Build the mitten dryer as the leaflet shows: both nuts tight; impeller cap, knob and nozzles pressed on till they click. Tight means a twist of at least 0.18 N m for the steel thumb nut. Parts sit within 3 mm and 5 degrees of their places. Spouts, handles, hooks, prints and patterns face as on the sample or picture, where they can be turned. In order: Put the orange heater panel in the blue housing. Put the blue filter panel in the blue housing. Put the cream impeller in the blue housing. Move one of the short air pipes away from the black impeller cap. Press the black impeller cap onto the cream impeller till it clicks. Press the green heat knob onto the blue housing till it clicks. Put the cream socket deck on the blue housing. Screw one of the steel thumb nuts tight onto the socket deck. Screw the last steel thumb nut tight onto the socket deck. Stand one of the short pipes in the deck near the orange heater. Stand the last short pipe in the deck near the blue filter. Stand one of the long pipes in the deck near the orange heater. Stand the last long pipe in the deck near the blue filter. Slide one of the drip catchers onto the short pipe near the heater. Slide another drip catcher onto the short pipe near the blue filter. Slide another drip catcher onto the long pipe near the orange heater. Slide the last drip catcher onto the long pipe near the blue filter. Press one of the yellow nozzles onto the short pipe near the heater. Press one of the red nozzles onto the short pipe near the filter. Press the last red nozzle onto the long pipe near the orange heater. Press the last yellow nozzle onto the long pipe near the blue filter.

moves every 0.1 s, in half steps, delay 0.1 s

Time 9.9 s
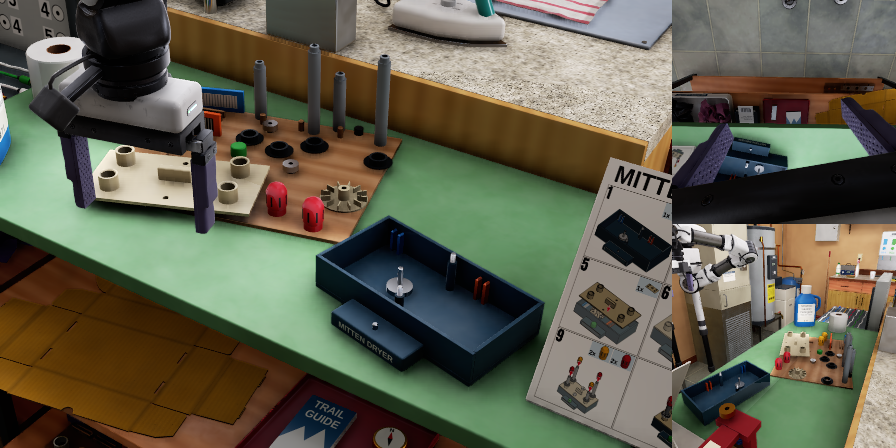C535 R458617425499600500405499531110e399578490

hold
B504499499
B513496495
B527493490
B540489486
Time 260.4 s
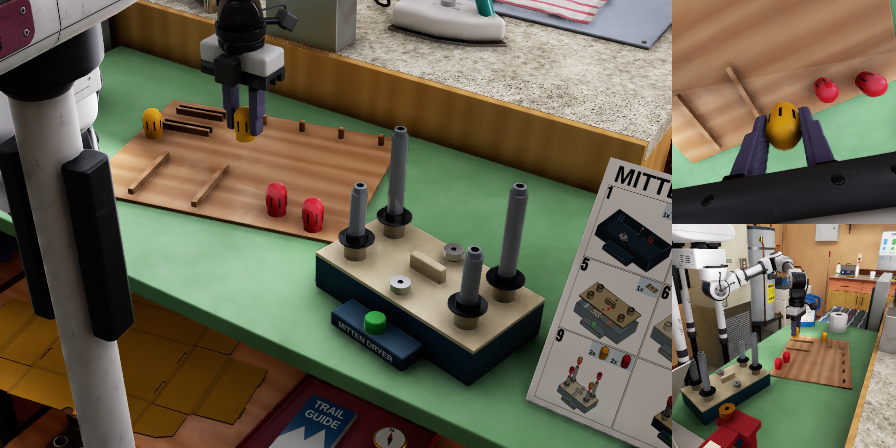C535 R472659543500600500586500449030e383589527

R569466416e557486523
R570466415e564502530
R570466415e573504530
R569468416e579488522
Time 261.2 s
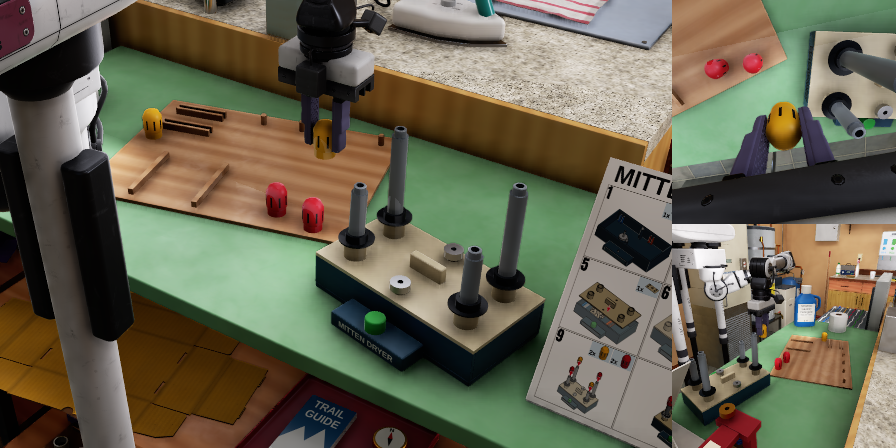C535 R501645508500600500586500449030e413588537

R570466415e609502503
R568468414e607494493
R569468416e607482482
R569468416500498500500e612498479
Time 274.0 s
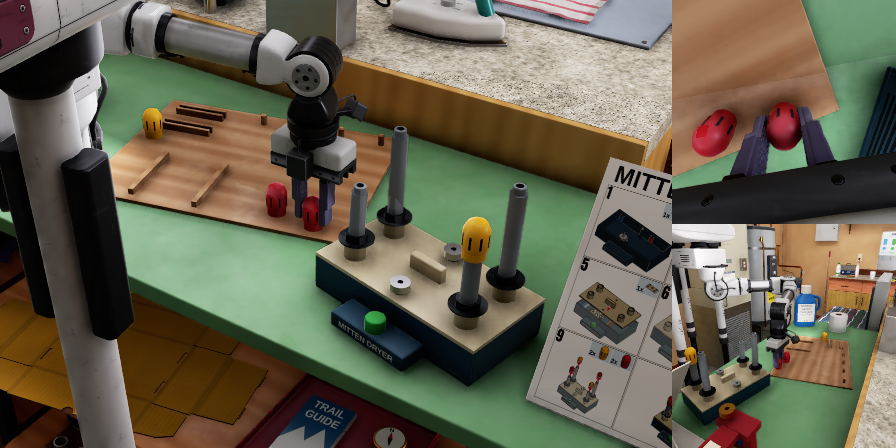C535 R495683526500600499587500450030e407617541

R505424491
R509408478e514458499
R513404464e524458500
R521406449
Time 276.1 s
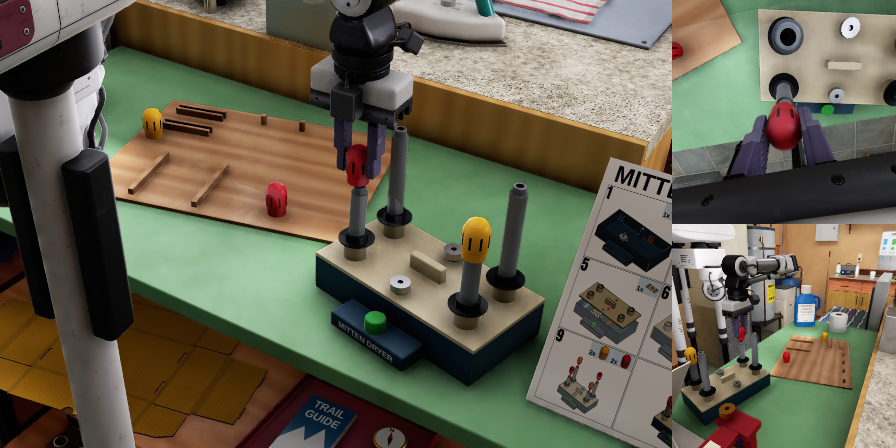C535 R509644491500600500586500450030e433591539

R500522500
R500530500
R499540501
R500548500
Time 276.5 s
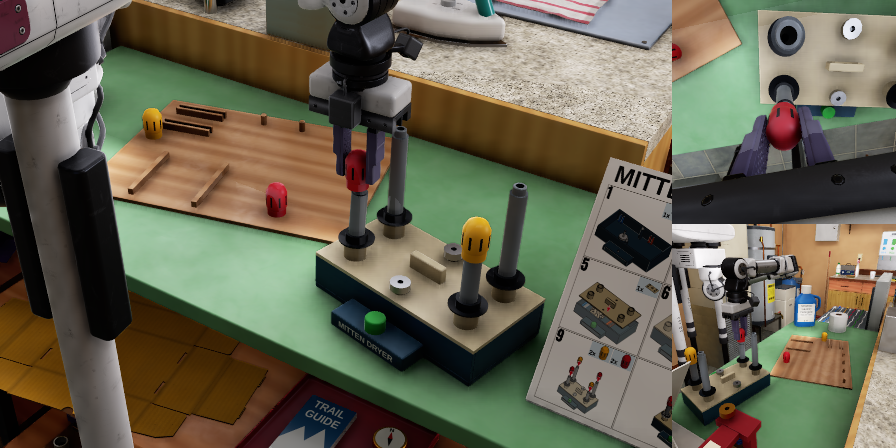C535 R509645491501600501586500450030e433592539

R499554501
hold
R504504504500500500500
R507490501
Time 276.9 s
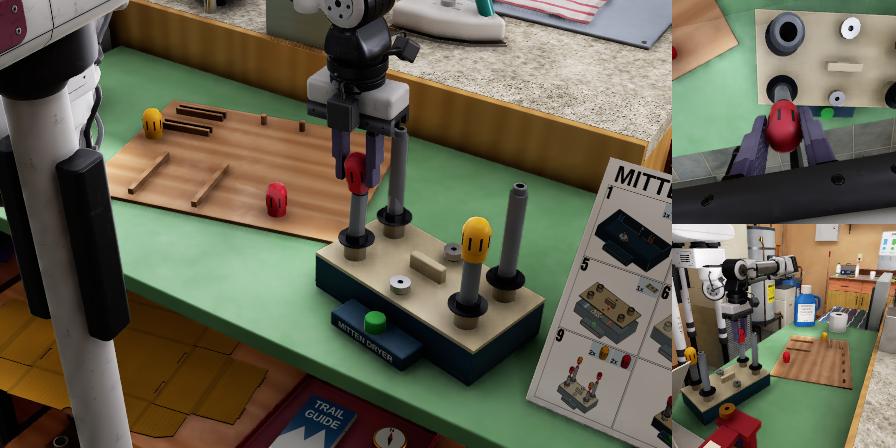C535 R509648491502600500586499450031e432593540

hold
hold
R501498501499500499500
hold
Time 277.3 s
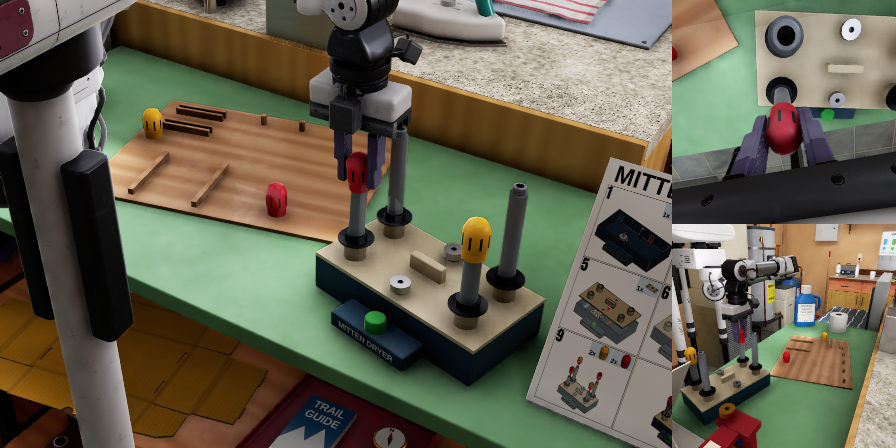C535 R510647491502600500586499450030e432592540

R501512501
R500534500
R501538499
R501534501
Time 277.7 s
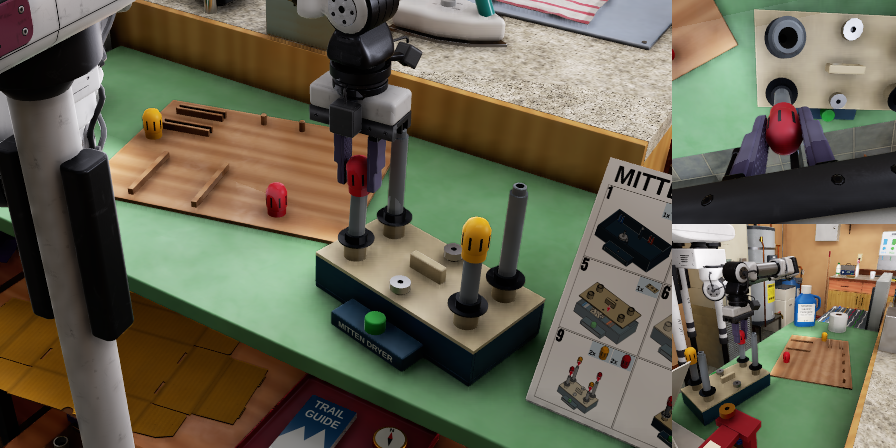C535 R510649491502600500586498450030e432593540

hold
hold
R501516501
R503502503
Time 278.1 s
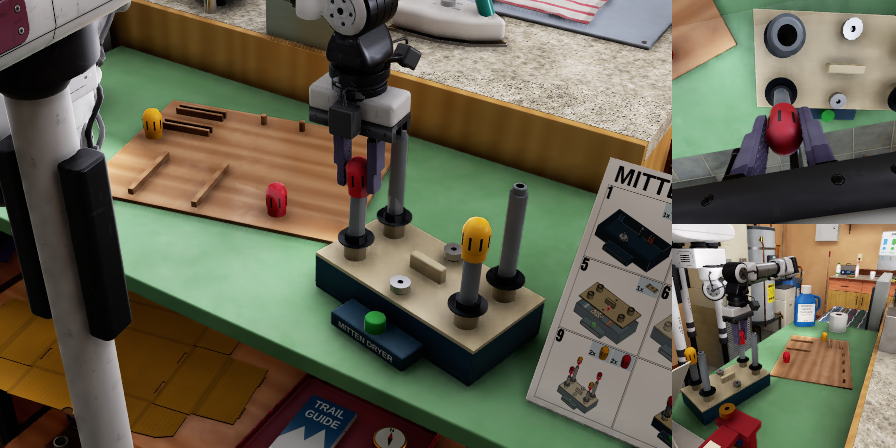C535 R509649491502600500586498450030e432593540

R503498503
R501498501
hold
hold
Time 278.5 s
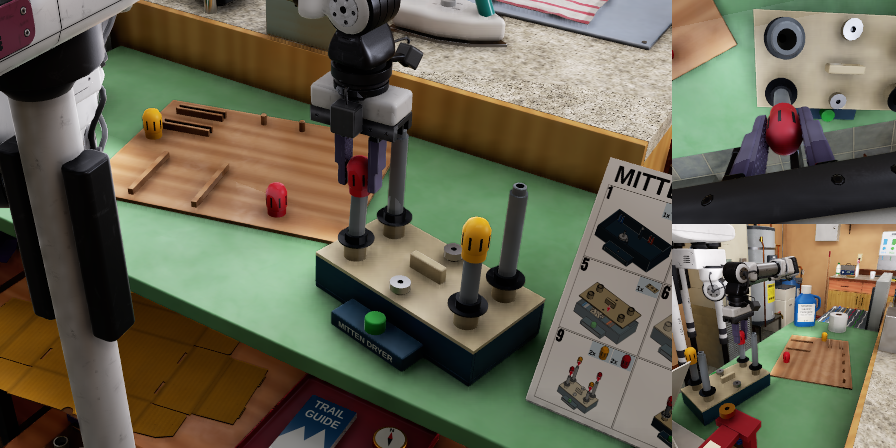C535 R510649491502600499586498450030e432593540

R501508501
R500516500
R500516500
hold
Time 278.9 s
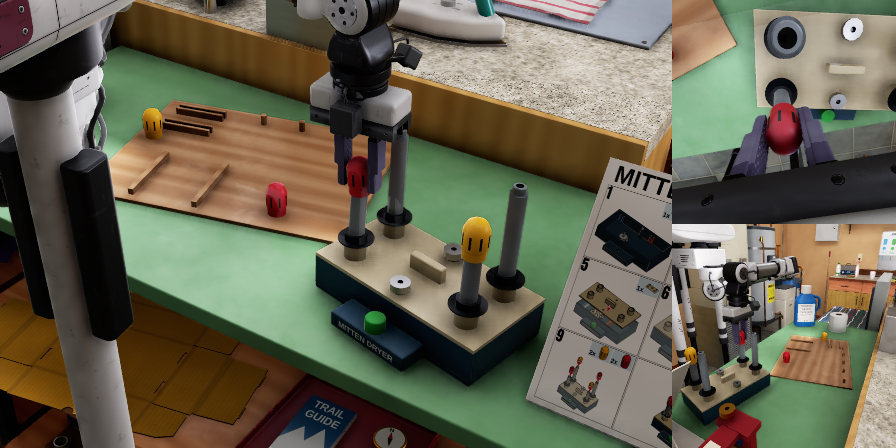C535 R510649491502600500586498450030e432593540

hold
R501508501
R501500501
R501498501
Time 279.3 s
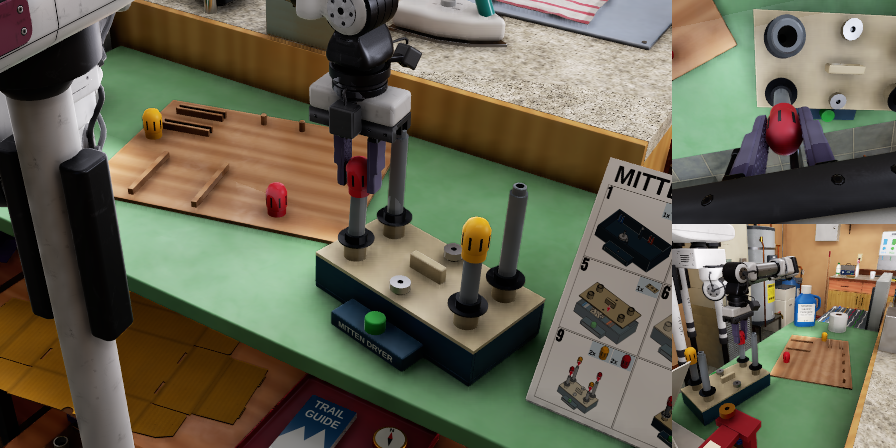C535 R510649491502600500586498450030e432593540

hold
hold
R500500500501500499510
hold
hold
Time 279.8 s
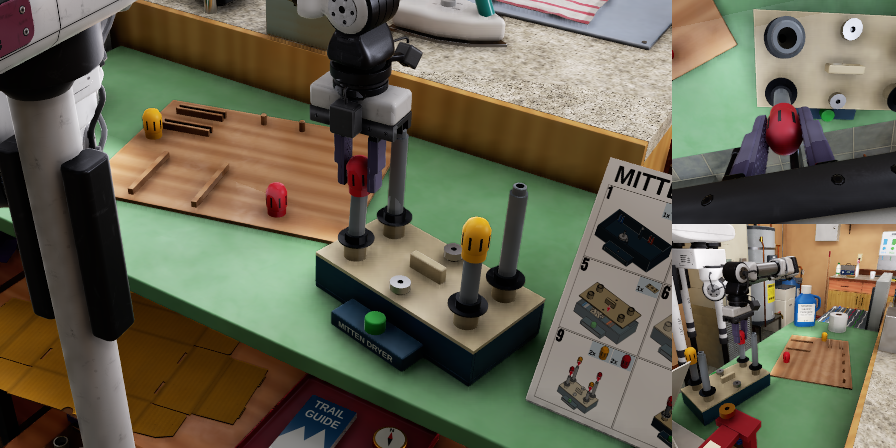C535 R510648491502600500586498450030e432593540

R501500501
hold
hold
R500494500
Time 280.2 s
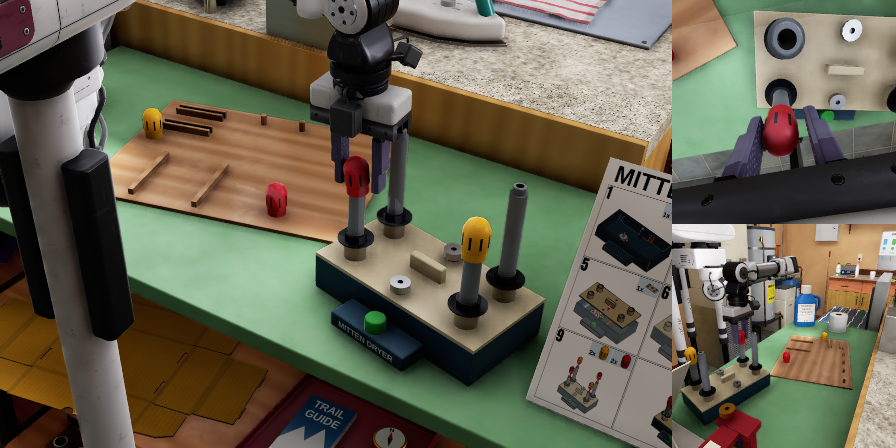C535 R510648491502600500586498450040e432592540

R499482501
R499468501
R499456501
R499454501499500499500e497490497
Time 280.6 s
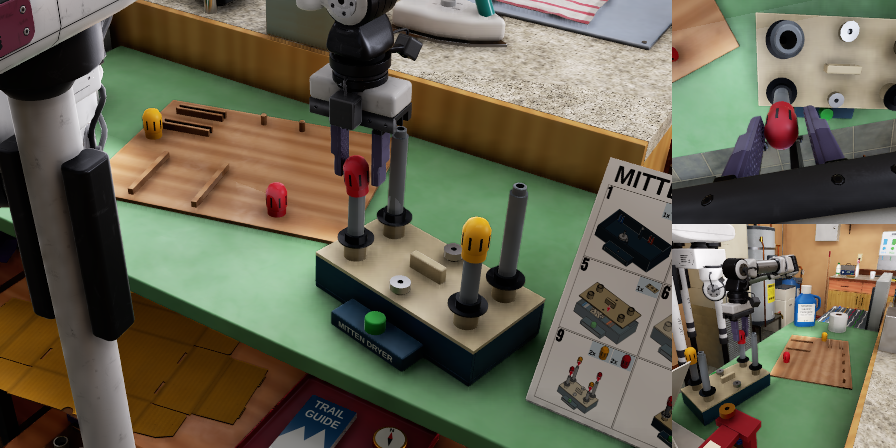C535 R510645492502600500586498450040e431591539

R499462501
R499478501
R500490500
hold
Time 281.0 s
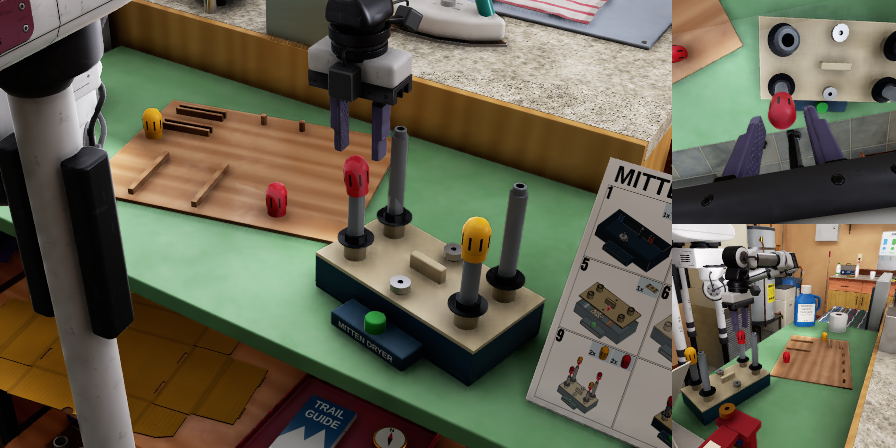C535 R509637492503600499586497450040e431589539

hold
hold
R500500500500500500460
hold
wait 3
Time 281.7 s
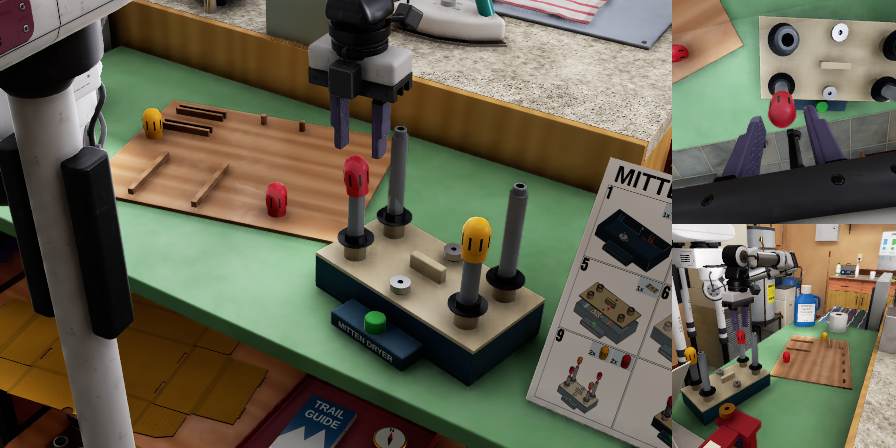C535 R509637492503600499586497450038e431589539

hold
hold
hold
R500506500
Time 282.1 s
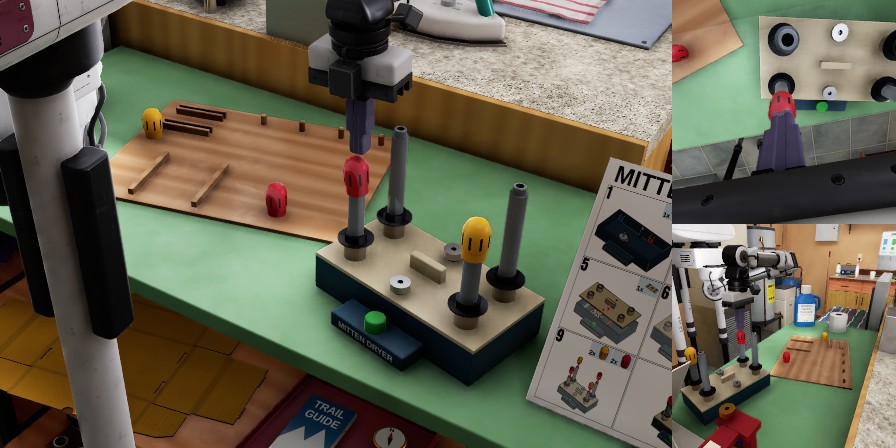C535 R509637492503600499586497450000e431589539

R500512500
R500516500
R499518501
R497520500
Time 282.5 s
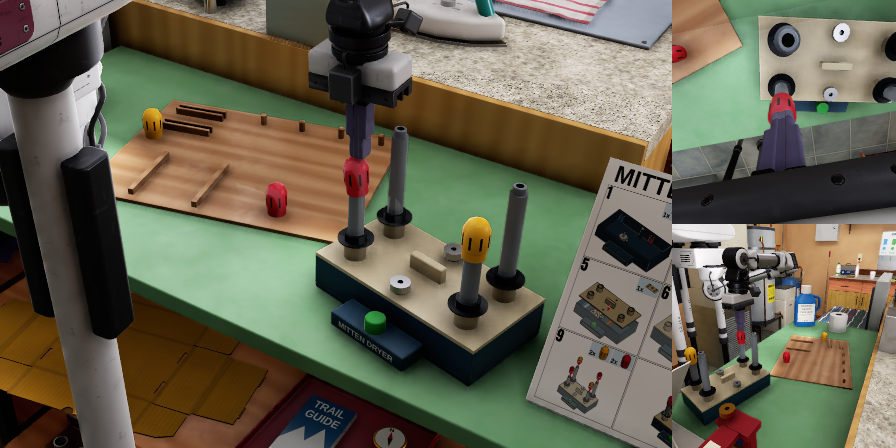C535 R509639492503600499586497450000e431589539

R497528500
R500534500
R499542499
R497544500
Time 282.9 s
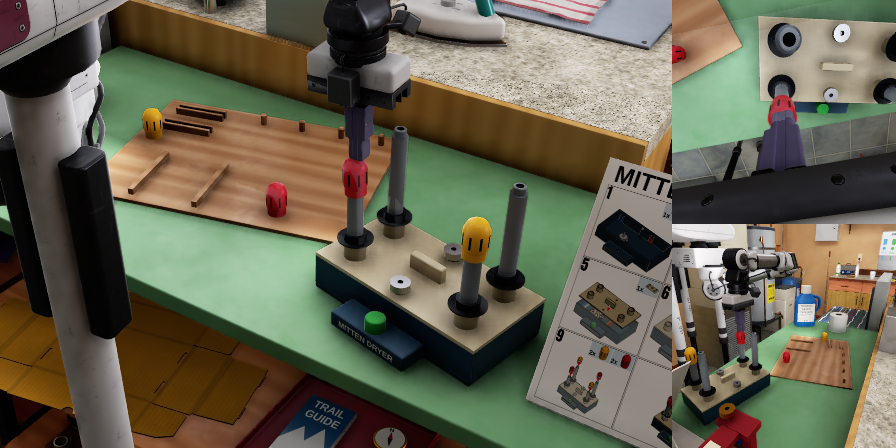C535 R509639492504600500586497450000e431589539

hold
R499544501
hold
hold
R497526500
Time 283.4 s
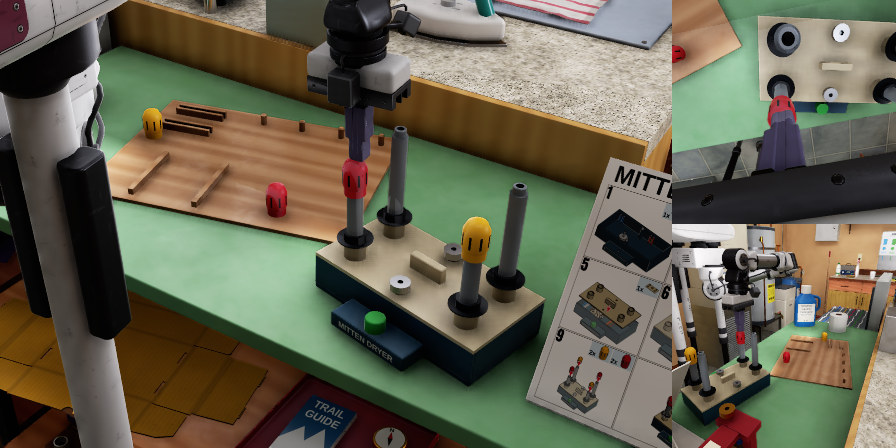C535 R509639492504600500586496450000e431590539

R496508502
R497490503
R497474500
R499474499
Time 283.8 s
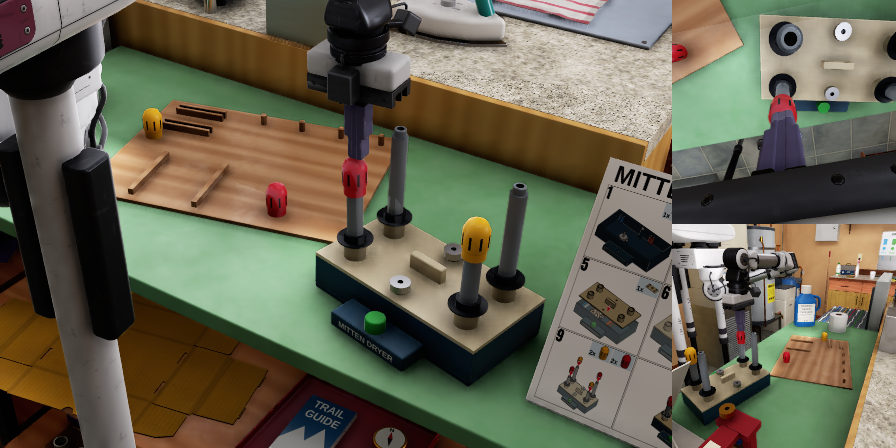C535 R509638492503600499586497450000e430589539

hold
hold
R500500500
hold
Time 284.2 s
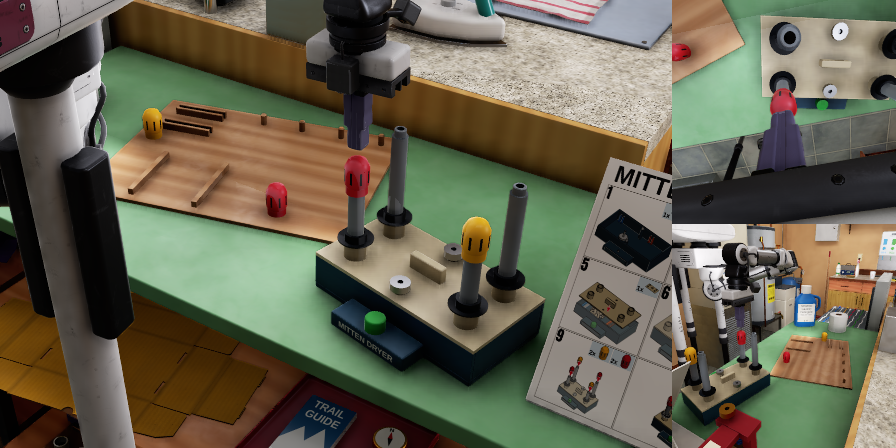C535 R509635492503600499586497450000e430587538

hold
hold
hold
R499500501500502500540
R492494512500500500540
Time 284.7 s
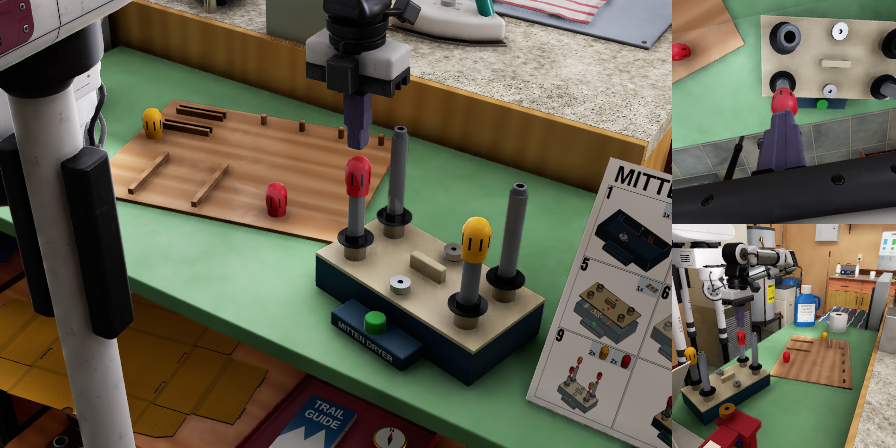C535 R509635492503600499586497450000e430587538

R483492528500500500540
R469504553500500500540e449524506
R455524575500500503540e431540508
R446538588500500503538
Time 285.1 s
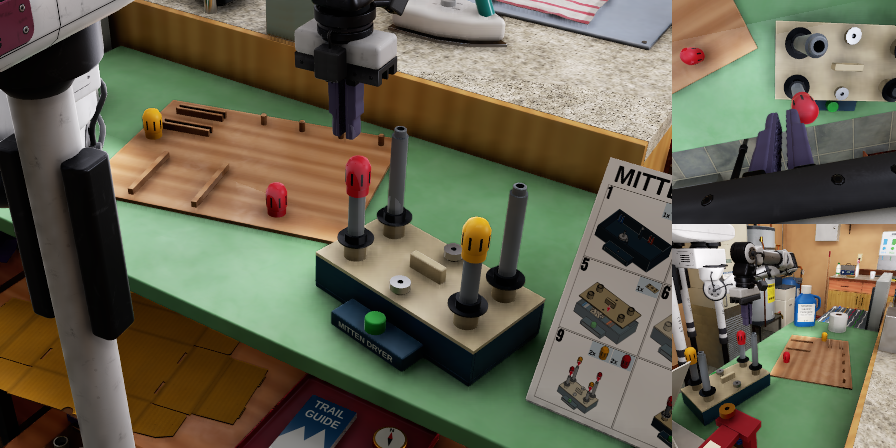C535 R504635499503600499586497449015e424589539

R445546590
R445550590500500503500
R446556588
R448562582
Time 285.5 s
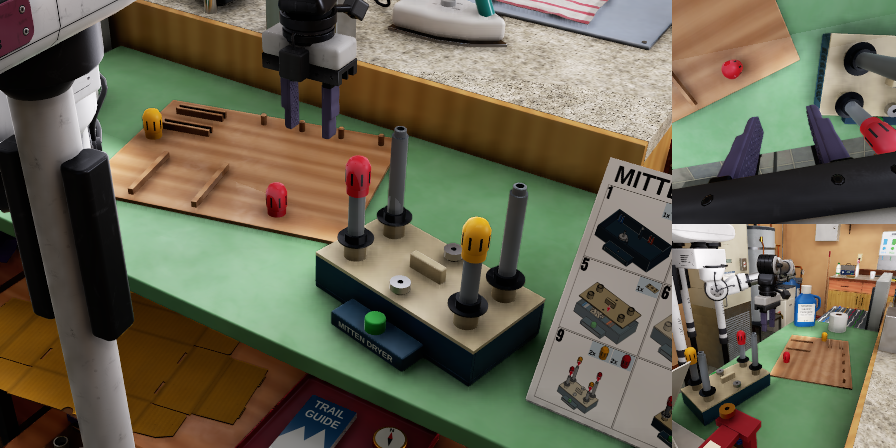C535 R493645518501600499586498449045e407599539

R452570575501500501500
R460580563503500503500
R470584549e471548493
R482572529e487544497
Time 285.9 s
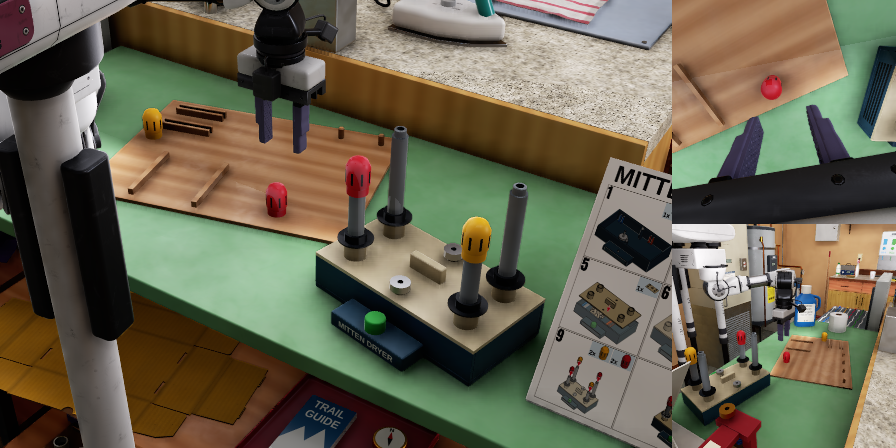C535 R484660533500600499586499449045e394608537

R491552513
R497528503500500500500
hold
hold
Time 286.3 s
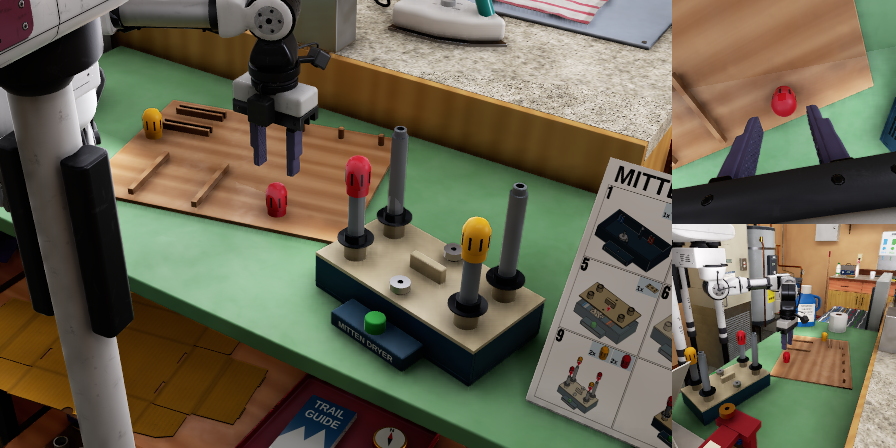C535 R482669536500600499586500450045e392615536

hold
R501514499
R500532497
R499552499
R500560500
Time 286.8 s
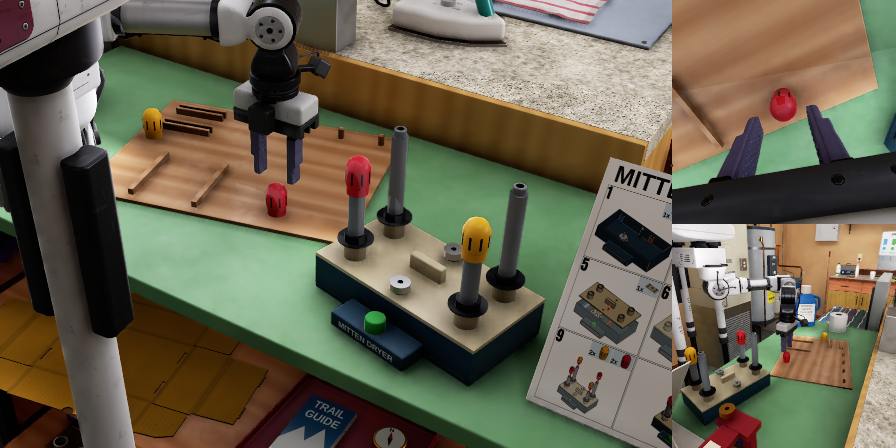C535 R482674535500600499586500450045e392616536

R500556500
R500544500
R500524500
R500508500
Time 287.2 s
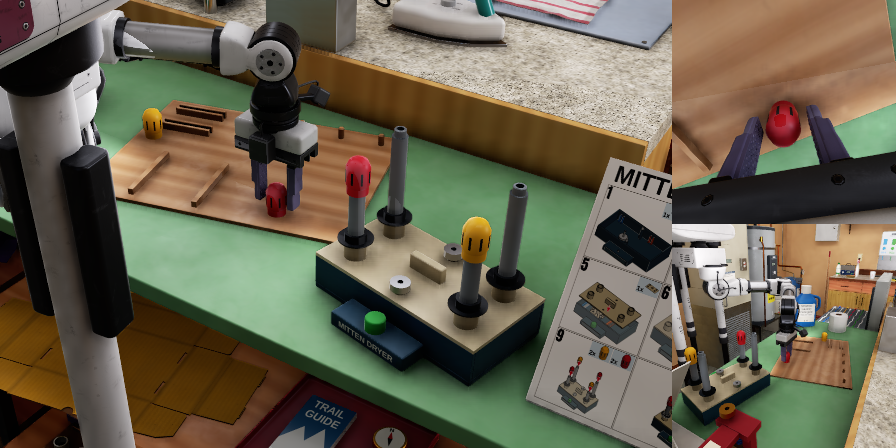C535 R482684536500600499586500450045e392622536

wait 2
R500500500501500501460
R500500500501500501460
R500500500500500500460
hold
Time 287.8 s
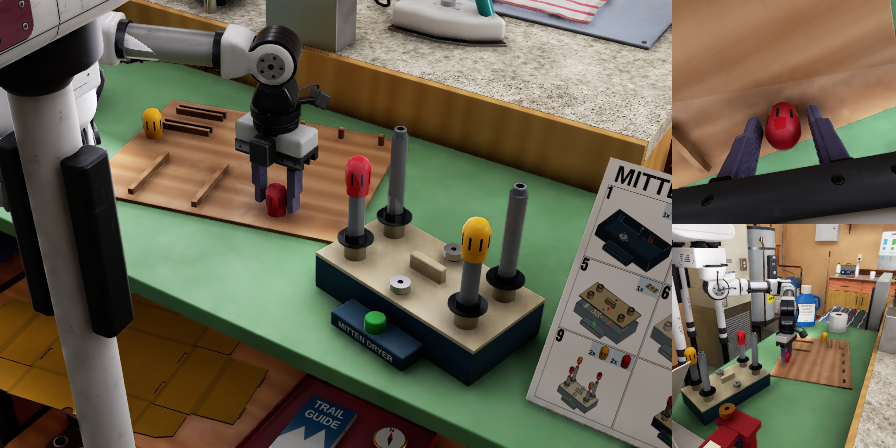C535 R482685535499600500586500450045e392622536

R500500500500500500464
hold
R500490500
R500476500
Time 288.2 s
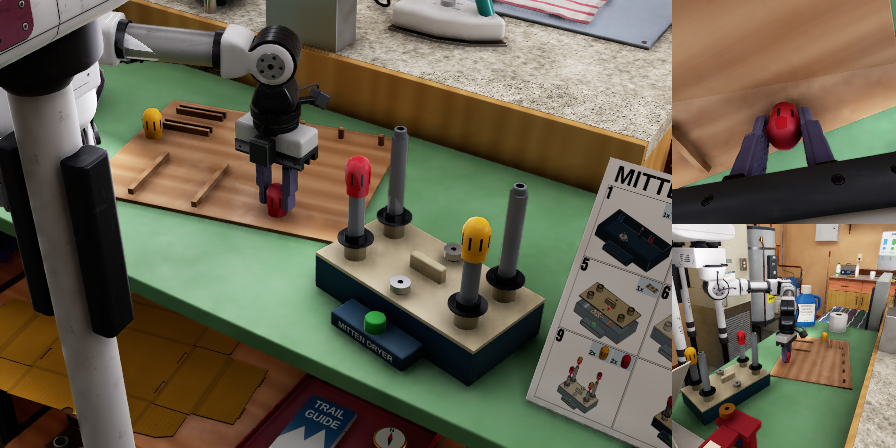C535 R482685535499600499586500450030e392622536

R500450500
R500424500
R501402501
R500394503e506454500
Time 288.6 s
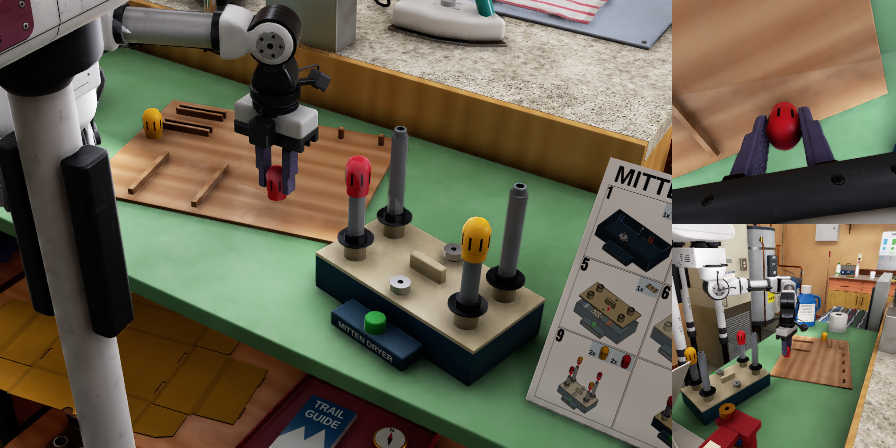C535 R482675535499600500586500450030e392617536

R501390501
R504390498
R511392491
R520396483e524414491
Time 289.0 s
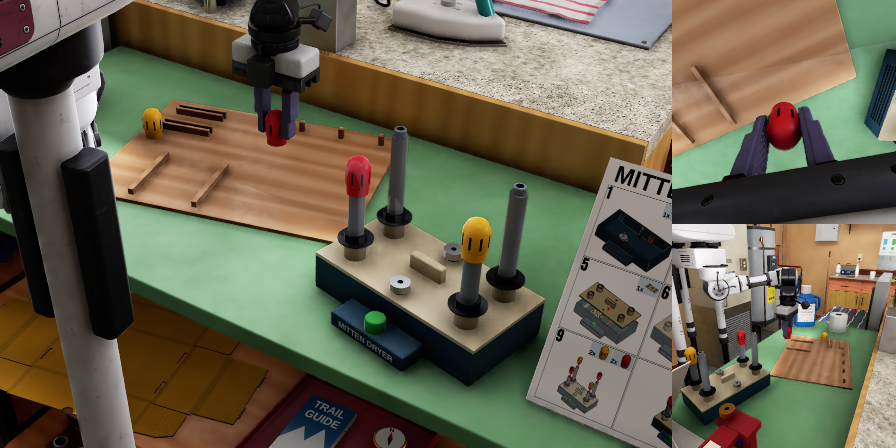C535 R482652535499600500586500449030e393606536

R535406470e538408491
R553418456
R566438444
R575458436e586474512
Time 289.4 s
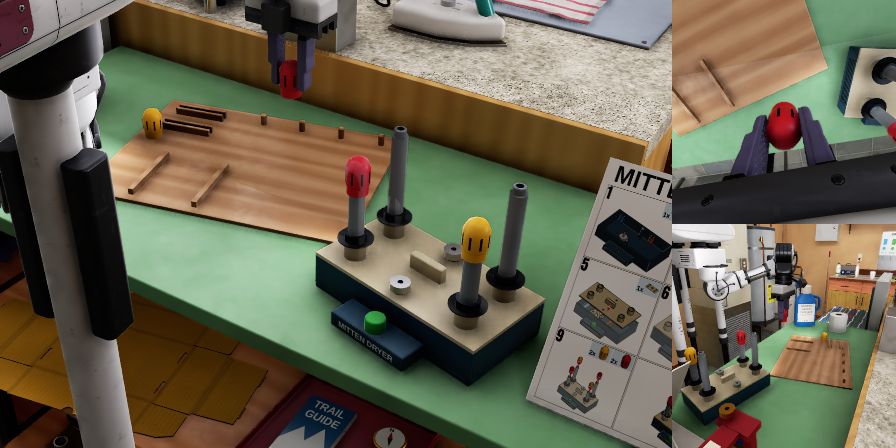C535 R489632529499600500586501449030e401590535

R579474429e593484513
R582486426
R582492426
R583494427499500499500
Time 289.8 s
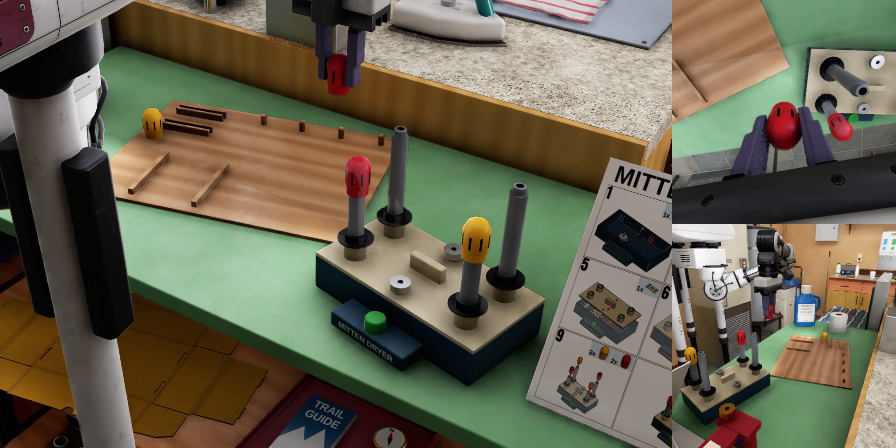C535 R505626515499600500586501449030e420584537

R585494425
R583496427e601488483
R583494424e605500481
R582496426e603502474
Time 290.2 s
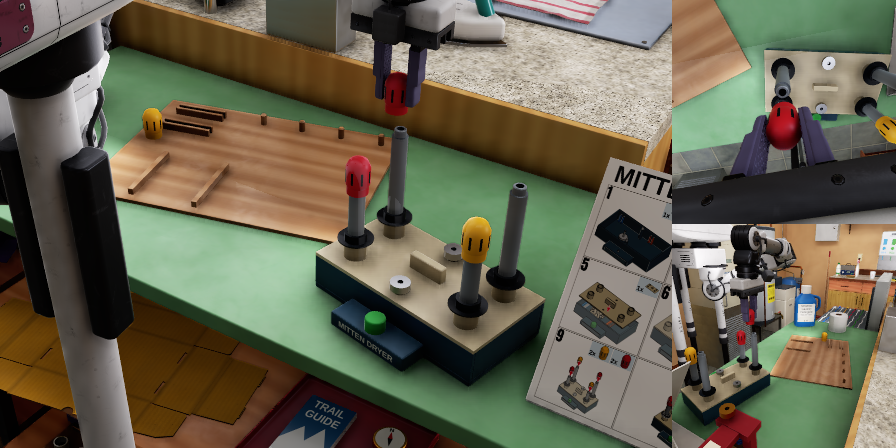C535 R522624499499600499586501449030e440579534

R583496427e598494464
R583498427e603508463
R581500427e603524463
R578508430e594524457
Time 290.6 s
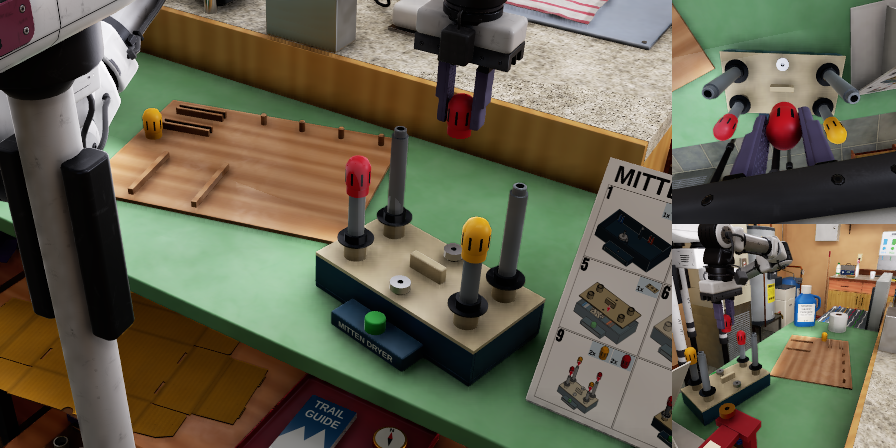C535 R540623484499600499586500449030e462580527

R564514442
R543520461
R520518480
R508510494
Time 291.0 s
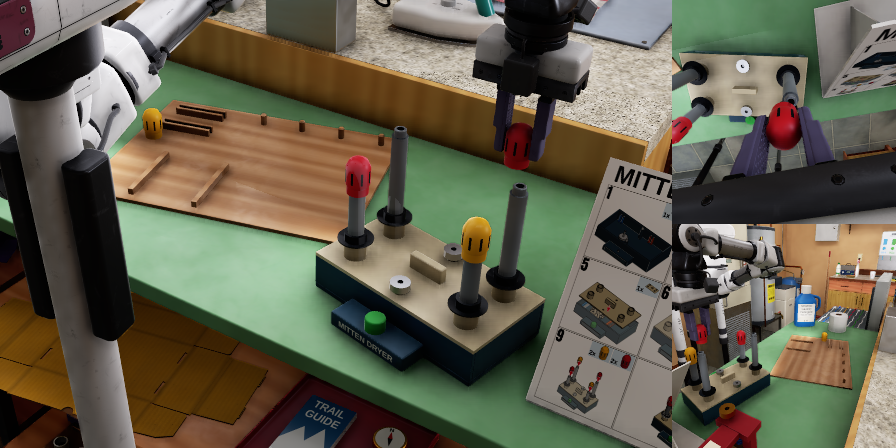C535 R553626472499600499586500449030e478583519

hold
hold
hold
R500512503
R500524503
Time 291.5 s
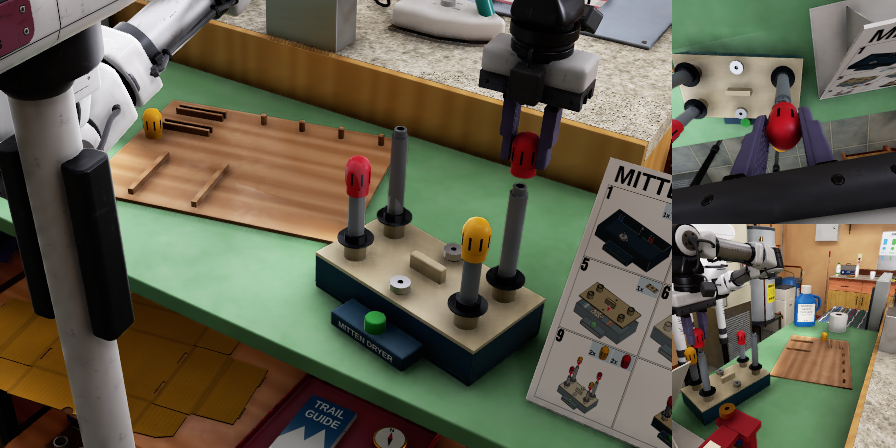C535 R554627471499600499586500449030e479584519

R500528503
R501522501
R500520500
R499522499
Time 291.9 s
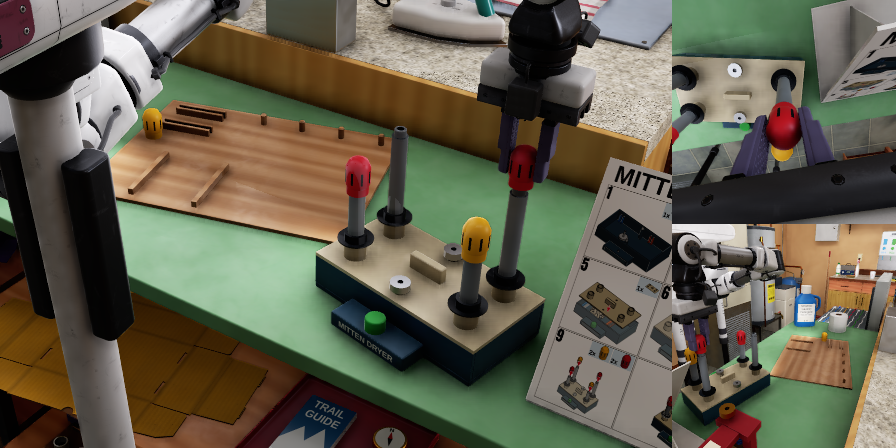C535 R554632472499600499586500449030e479586520

R499528499
R499532499
R500536500
R500538500
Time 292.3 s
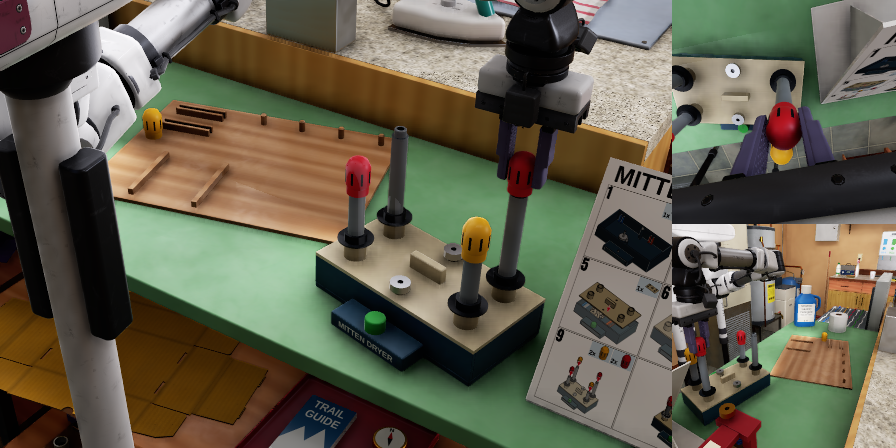C535 R554634471500600499586499449030e479587520

R501536501
hold
hold
R501518501
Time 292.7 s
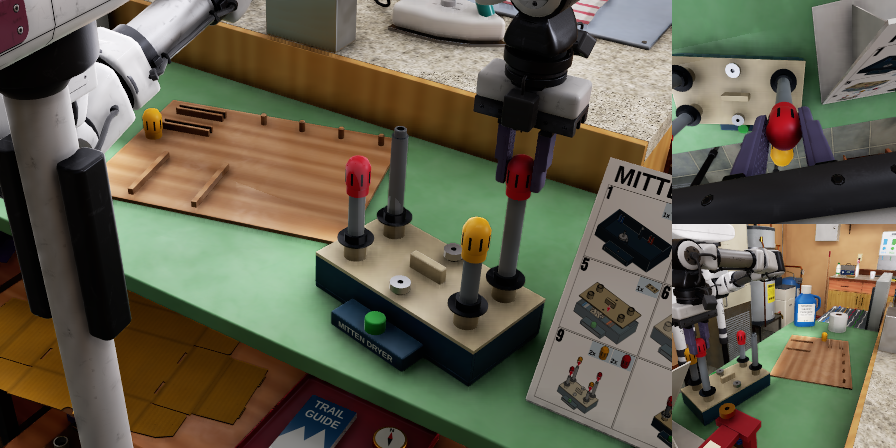C535 R554634471500600499586500449030e479587520

R501504501
R501500501
hold
hold
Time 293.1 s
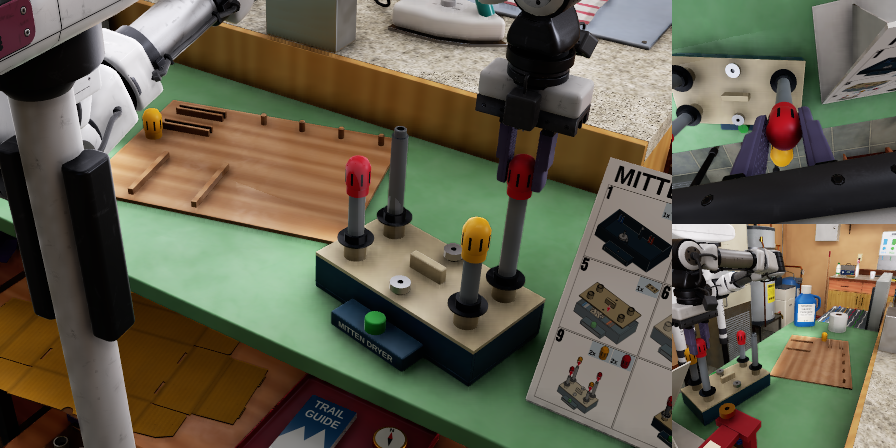C535 R554634471499600499586500449030e479587520

R500500500500500500516
hold
hold
hold
hold
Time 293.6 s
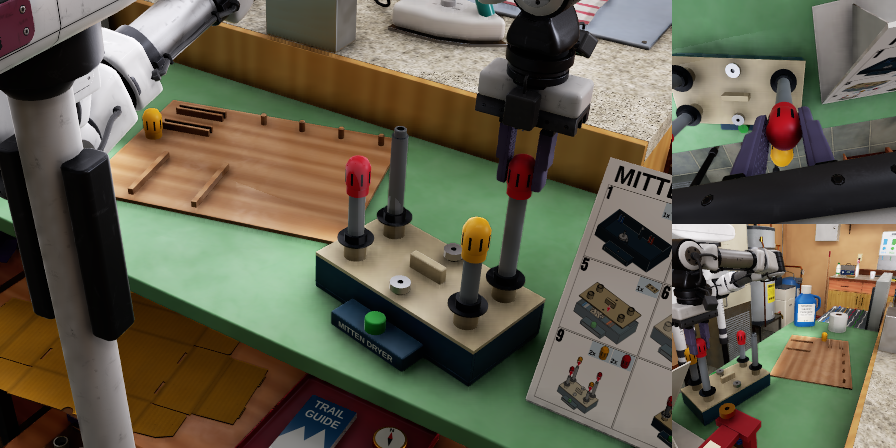C535 R554634471499600499586500449035e479587520

hold
R500496500
R500484500
R499468501
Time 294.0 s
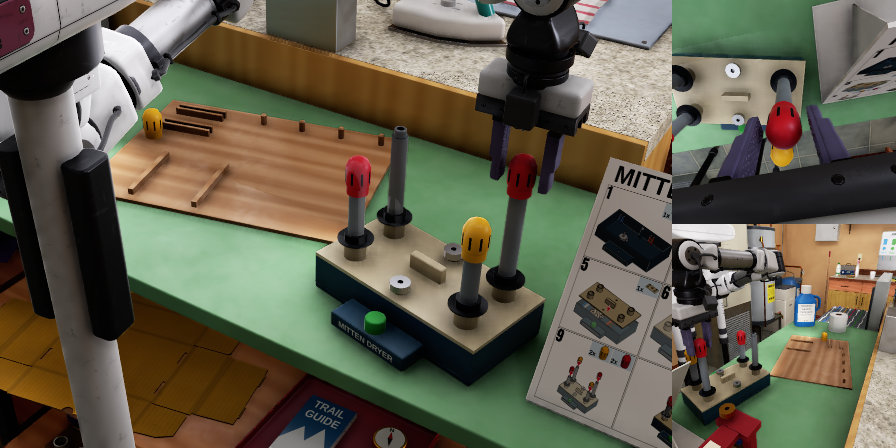C535 R554634471499600499586500449046e479587520

R493448507
R481438518
R457458542
R433490564e428502548
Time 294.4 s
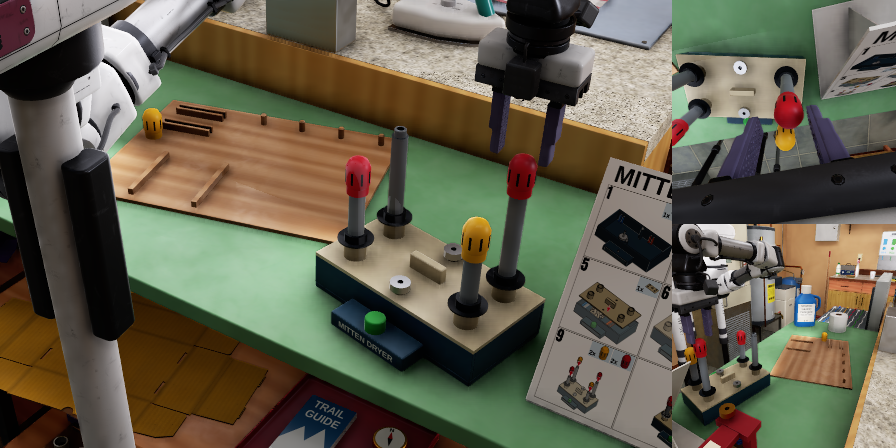C535 R552624473500600499586500449046e477582520

R421512577e414516558
R420522576
R421526574
R422526576
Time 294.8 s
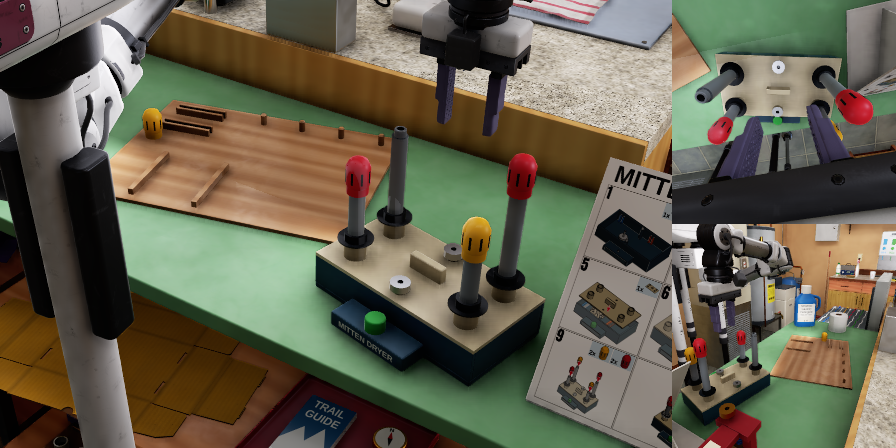C535 R537625487500600499586500449046e460584530

R421528577
R420528576e401530530
R420528576e404534524
R422526576e402534517
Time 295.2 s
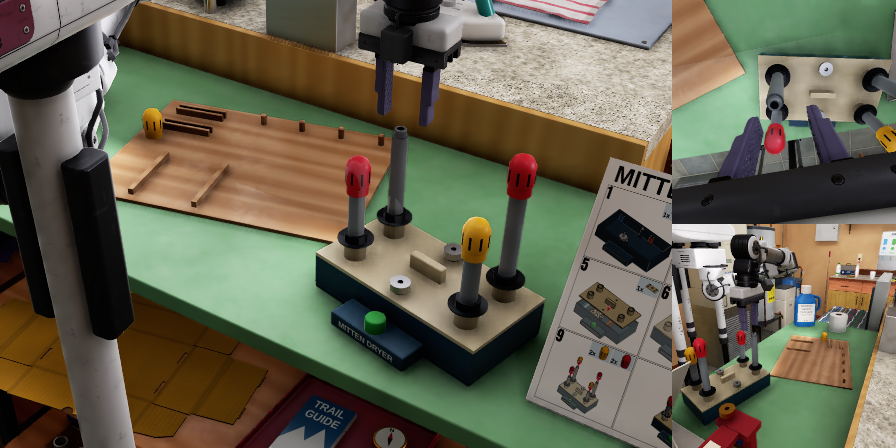C535 R521631503500600499586500449046e439589538

R422528576e403532510
R421528574e401528503
R420528576e397500489
R420528576e400500483
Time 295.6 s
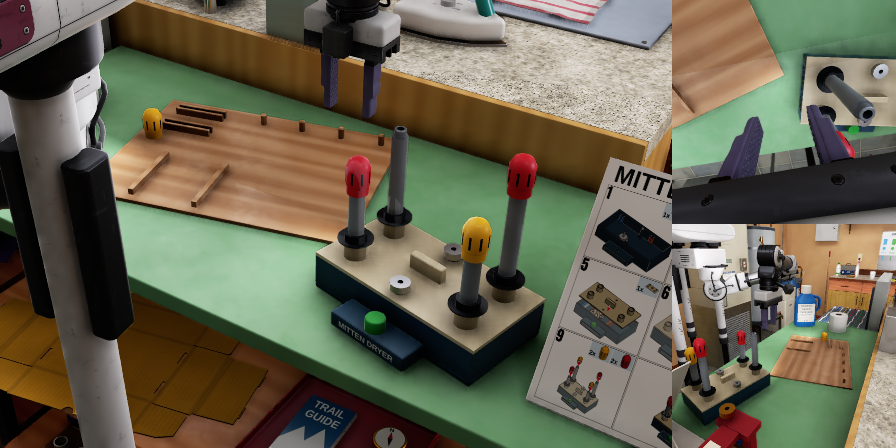C535 R505637519500600499586500449046e419596540

R420526576e407512482
R422528576e414526483
R421528577e421532481
R421528574
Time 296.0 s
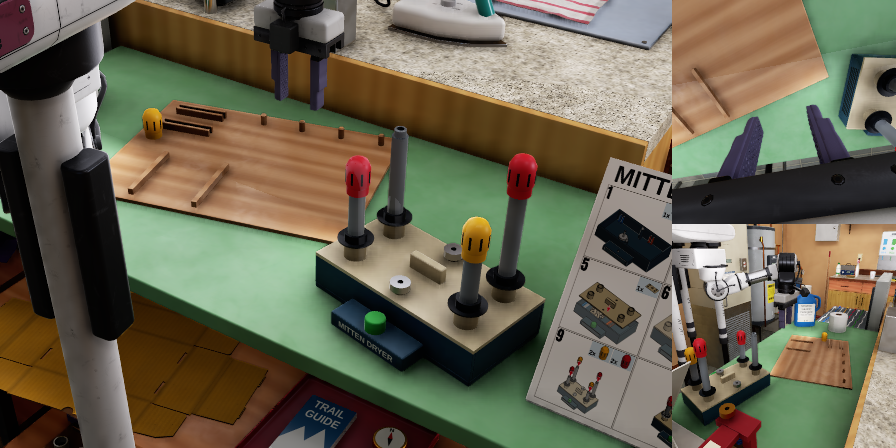C535 R488642535500600499586499449046e399598537

R420528576
R422528576
R422526576
R421528574
